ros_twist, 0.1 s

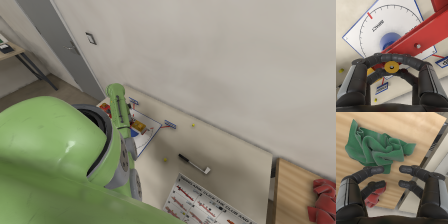R 227 -644 195, 0 0 -100, -31 95 0, 28, tips 18 -22 130, 18 22 130, -18 22 130, -18 -22 130. L 359 508 163, -1 0 -100, 63 78 0, 0, tips 19 5 130, 18 -5 130, -18 -6 130, -18 5 130. Base. Camera 96 37 850, 52 31 -79, 51 -86 0

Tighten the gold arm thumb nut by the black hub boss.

right_twist: {linear: {x: 0.000, y: 0.000, z: 0.000}, angular: {x: 0.00, y: 0.00, z: 0.00}}
right_gripper: {position: 0.028}
right_thumb: {thumb_x: 0.000, thumb_y: 0.000, thumb_z: 0.000}
right_index: {index_x: 0.000, index_y: 0.000, index_z: 0.000}
right_middle: {middle_x: 0.000, middle_y: 0.000, middle_z: 0.000}
right_ring: {ring_x: 0.000, ring_y: 0.000, ring_z: 0.000}
left_twist: {linear: {x: -0.008, y: -0.005, z: 0.000}, angular: {x: 0.01, y: 0.00, z: -1.83}}
left_gripper: {position: 0.000}
left_thumb: {thumb_x: 0.000, thumb_y: 0.000, thumb_z: 0.000}
left_index: {index_x: 0.000, index_y: 0.000, index_z: 0.000}
left_middle: {middle_x: 0.000, middle_y: 0.000, middle_z: 0.000}
left_ring: {ring_x: 0.000, ring_y: 0.000, ring_z: 0.000}
cmd_vel: {linear: {x: 0.000, y: 0.000}, angular: {z: 0.00}}
